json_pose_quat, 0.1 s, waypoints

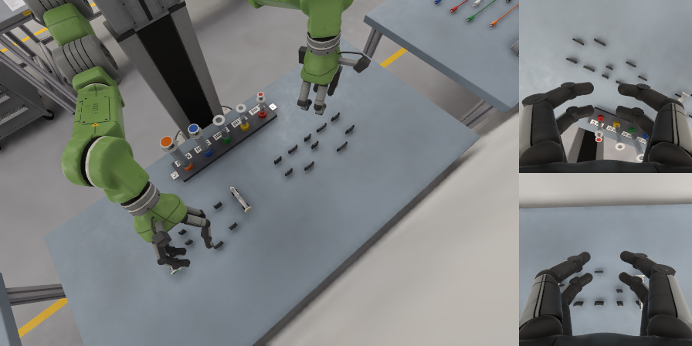R 676 -282 160, 56 0 -83, 0 -100 0, 42, tips 19 -29 147, 18 29 147, -18 29 147, -18 -29 147. L 587 160 197, 12 5 -99, 41 -91 1, 30, tips 18 23 131, 18 -23 131, -18 -24 131, -18 23 130. Base. Camera 817 -165 675, -33 18 -93, 62 78 -7
{"right": {"position": [0.676, -0.282, 0.160], "rotation": [0.001, -0.957, -0.001, -0.292], "gripper": 0.042, "thumb": [0.019, -0.029, 0.147], "index": [0.018, 0.029, 0.147], "middle": [-0.018, 0.029, 0.147], "ring": [-0.018, -0.029, 0.147]}, "left": {"position": [0.587, 0.160, 0.197], "rotation": [0.010, -0.976, -0.207, -0.064], "gripper": 0.030, "thumb": [0.018, 0.023, 0.131], "index": [0.018, -0.023, 0.131], "middle": [-0.018, -0.024, 0.131], "ring": [-0.018, 0.023, 0.130]}, "base": [0.000, 0.000, 0.000]}

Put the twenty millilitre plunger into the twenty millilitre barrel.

{"right": {"position": [0.659, -0.348, 0.094], "rotation": [-0.001, -0.987, 0.000, -0.162], "middle": [-0.018, 0.029, 0.146], "ring": [-0.018, -0.030, 0.147]}, "left": {"position": [0.588, 0.160, 0.197], "index": [0.018, -0.025, 0.131], "middle": [-0.018, -0.023, 0.131]}}
